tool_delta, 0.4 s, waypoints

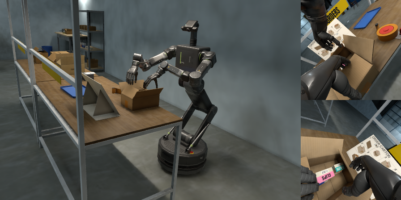R -115 517 1943, -1 100 -3, -33 -3 -94, 65, tips 15 6 125, 22 85 125, 4 88 125, -12 88 122, -28 90 109. L 32 570 2007, -5 100 -2, 97 6 25, 96, tips 15 9 124, 21 -106 124, 4 -104 125, -13 -100 121, -27 -100 104. Base. Camera 1491, 2 32 95, 100 -5 0

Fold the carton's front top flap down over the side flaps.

R452477457490503466501t500500500i499503500m500500500r500500500 L489483466498500492500t499527483i500476483m501473482r500471485l497475479
